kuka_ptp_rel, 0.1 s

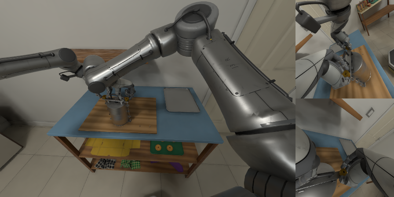R joints 116 29 -98 105 98 -98 156, 596 -7 209, 0 -1 -100, 45 -89 1, 21, tips 15 32 134, 26 69 136, 7 69 135, -12 46 60. L joints 92 59 -77 97 125 -59 -39, 649 118 211, 0 -1 -100, -3 100 -1, 20, tips 16 -32 134, 26 -68 135, 6 -69 136, -11 -46 60. Torso joints 641. Base. Head -14 38. Camera 141 -19 552, 76 -19 -62, -24 -97 0

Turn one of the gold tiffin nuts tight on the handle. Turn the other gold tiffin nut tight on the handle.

R: PTP_REL {A1 0.09, A2 2.32, A3 -0.54, A4 4.30, A5 -5.16, A6 3.36, A7 -6.08}
R: GRIP(22.1)
R: SET_index({index_x 0.2, index_y 1.6, index_z 0.1})
L: PTP_REL {A1 2.34, A2 1.62, A3 -3.79, A4 3.88, A5 -3.83, A6 5.45, A7 9.48}
L: GRIP(21.4)
L: SET_index({index_x 0.2, index_y -1.4, index_z 0.1})
L: SET_middle({middle_x -0.6, middle_y -1.1, middle_z 0.3})
